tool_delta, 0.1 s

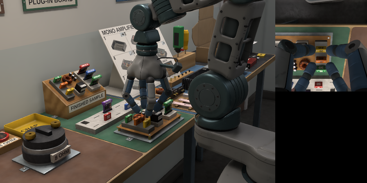R 18 355 919, -2 100 0, -98 -2 -19, 37, tips 0 -29 156, 27 0 156, 0 27 157, -27 0 157. Base. Camera 450, -1 32 95, 100 2 0

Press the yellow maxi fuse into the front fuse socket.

R497502473496495500516t500492501i510500501m500509501r491500501 B500500500
